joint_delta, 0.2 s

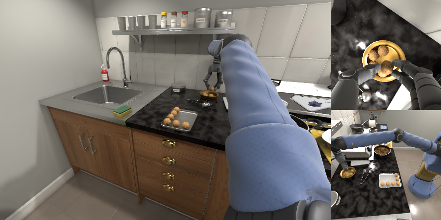R joints -51 132 -21 32 -35 83 -140, 673 -1069 83, 6 8 -100, -59 -80 -10, 27, tips 0 -24 176, 15 25 178, -15 25 178. Torso joints 414. Base. Head -43 26. Camera 122 -71 421, 66 -61 -44, -68 -73 0

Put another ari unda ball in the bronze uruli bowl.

R498495510512502482503485t500507498i500495499m500494498 B500500500 E501501
